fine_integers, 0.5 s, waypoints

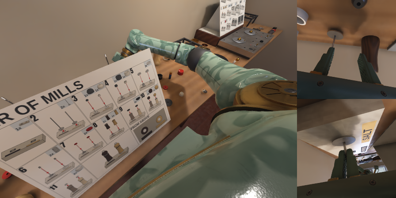R 563 -158 69, -6 77 -64, -100 -8 0, 4. L 536 231 84, 69 -19 -70, 26 96 0, 50. Base. Head -39 53. Camera 148 -46 427, 47 -38 -80, -63 -78 0
56270,-15771,6945,-17792,16378,8346,399,53579,23063,8392,3128,23286,-1295,5007,0,0,0,-6768,9253

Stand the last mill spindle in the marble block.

56254,-15800,6981,-17791,16372,8347,0,55177,19139,6415,4285,24037,-1579,2207,2,-21,2,-6764,9253
